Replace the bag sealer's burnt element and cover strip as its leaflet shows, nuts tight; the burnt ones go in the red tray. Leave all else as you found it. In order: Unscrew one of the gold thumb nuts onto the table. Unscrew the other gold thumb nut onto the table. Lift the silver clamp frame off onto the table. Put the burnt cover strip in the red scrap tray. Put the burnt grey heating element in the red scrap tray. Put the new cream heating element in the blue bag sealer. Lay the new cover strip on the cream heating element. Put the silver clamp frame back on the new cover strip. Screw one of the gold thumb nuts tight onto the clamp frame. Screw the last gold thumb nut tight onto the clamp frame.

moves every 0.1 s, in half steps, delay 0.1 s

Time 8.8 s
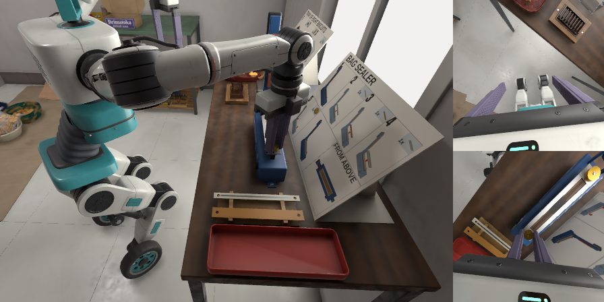C541 R538602373500600500577500563024e472535337 L450574496500600500567500425128e387518537

R500500502500394500500
R498500500500394500500
R498500500500392500500
R498500500500392500500
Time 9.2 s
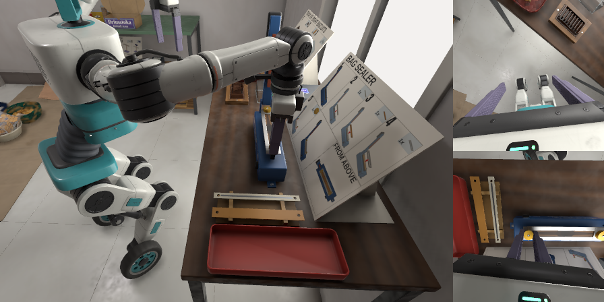C541 R538602373500600500508500600024e473540335 L450574496500600500567500425128e388518537

R498500500500418500500
R498500500500460500500
hold
hold
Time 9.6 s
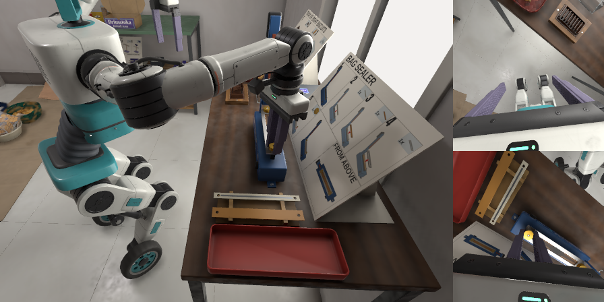C541 R538602373500600500460500592024e473543335 L450574496500600500567500425128e388518537

R498500500500502500510
R498500500500504500509
R498500500500510500500
R498500500500522500500
R500500500500560500500
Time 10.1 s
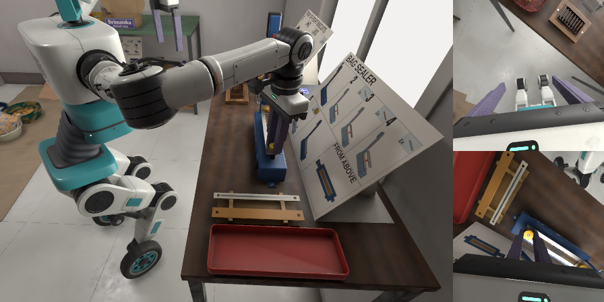C541 R538602373500600500463500593026e473543335 L450574496500600500567500425128e388518537

R500500500500598500500
R500500500500614500500
R500498500500616500500e496474508
R500498500500616500500
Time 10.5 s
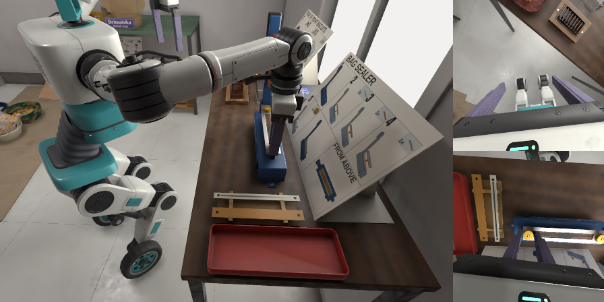C541 R538602373500600500525500597033e473540335 L450574496500600500566500425128e388518537

R500500500500616500500
R502500500502616500500
R500500500502616500500
R500500500500616500500
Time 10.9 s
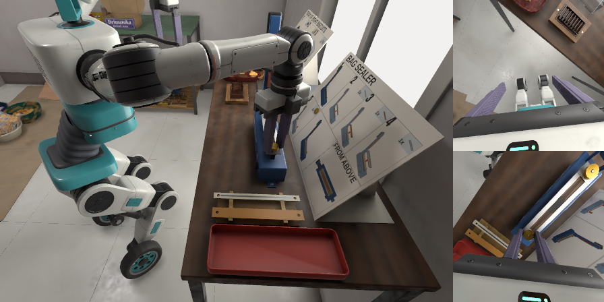C541 R538602373500600500590500543033e472534337 L450574496500600500567500425128e388518537

R500500500500616500500
R500500500500616500500
R500500500500616500500e493462520
R500500500500616500500
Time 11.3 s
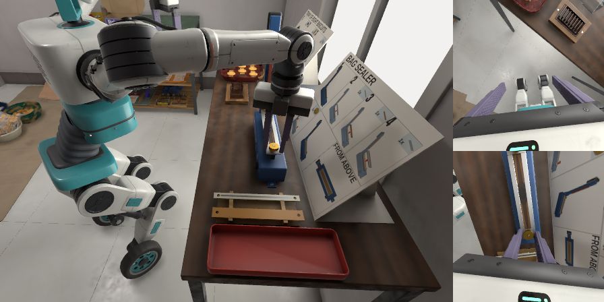C541 R538602373500600500590500457033e471528340 L450574496500600500567500425128e388518537

R500500500500616498500
R500500500500616498500
R500500500500616500500
R500498500500616500500
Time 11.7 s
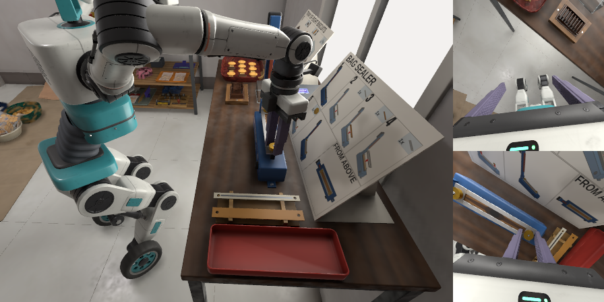C541 R538602373500600500524500403033e469520346 L450574496500600500567500425128e388518536

R500500500500616500500
R500500500500616500500
R500500500500616500500e499478524
R500500500500616500500e498492508
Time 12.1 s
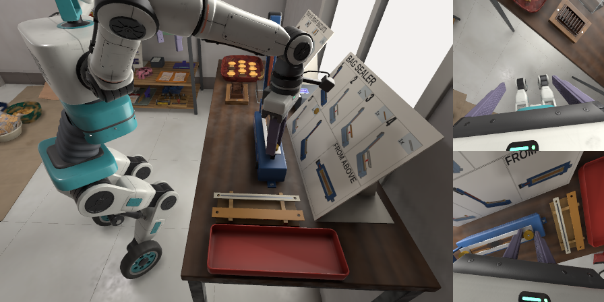C541 R538602373500600500440500420033e469512353 L450574496500600500567500425128e388518536

R500500500500616500500e498500498
R500500500500616500500e500502496
R500500500500616500500e500502496
R500500500500616500500e500494508
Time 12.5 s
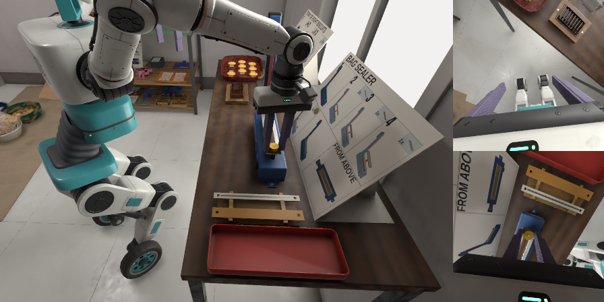C541 R538602373500600500400500495033e469511354 L450574496500600500566500425128e388518537

R500500500500608500500
R500500500500568500500
hold
hold
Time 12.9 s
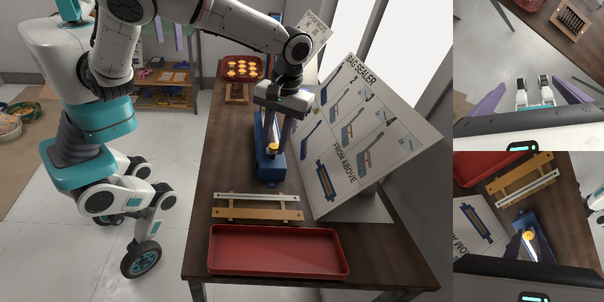C541 R538602373500600500422500563033e469509357 L450574496500600500567500425128e388518537

R500500500500500500500
hold
hold
R500500500500498500483
R500500500500496500500
